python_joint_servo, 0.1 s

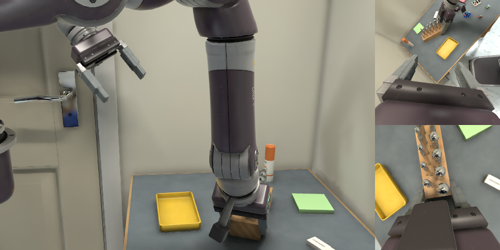R joints 22 68 3 104 -46 -31 5, 520 -288 827, 53 18 -83, 33 -94 1, 60. L joints -3 27 14 106 72 42 15, 485 22 1071, 20 -65 -73, -91 16 -39, 94. Torso joints 779. Camera -69 -622 1233, 74 61 -29, 64 -77 0
right.servo_j([0.387, 1.191, 0.048, 1.819, -0.800, -0.537, 0.088])
right.gripper.move(0.060)
left.servo_j([-0.054, 0.466, 0.238, 1.855, 1.257, 0.739, 0.270])
left.gripper.move(0.094)
torso.move(0.779)

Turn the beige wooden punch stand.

right.servo_j([0.361, 1.156, 0.092, 1.865, -0.601, -0.565, 0.007])
right.gripper.move(0.050)
left.servo_j([-0.054, 0.465, 0.238, 1.856, 1.258, 0.738, 0.269])
